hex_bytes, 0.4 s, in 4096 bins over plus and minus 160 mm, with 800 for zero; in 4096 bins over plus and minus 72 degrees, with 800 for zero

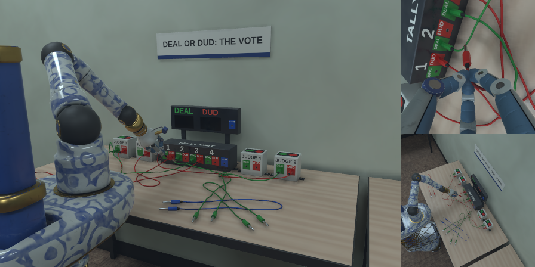R -180 386 1397, 43 74 52, -47 68 -57, 0, tips 0 -5 148, 6 4 149, -7 4 149. Base. Camera 489, 0 21 98, 100 2 0

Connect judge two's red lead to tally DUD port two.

78EA39914868772771D73800800800800800800800800800800800800
